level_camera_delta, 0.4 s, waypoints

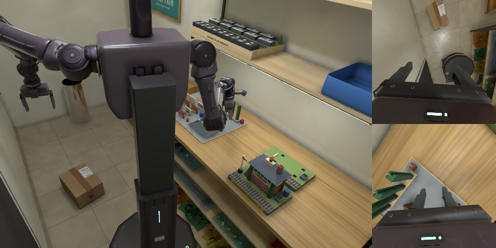R 307 840 1249, 24 97 -4, -17 0 -99, 42. L -691 733 1091, 0 100 0, 95 0 31, 110. Base. Camera 941, 3 59 81, 100 -5 0

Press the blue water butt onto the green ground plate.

R372521594498524494500 B500500500
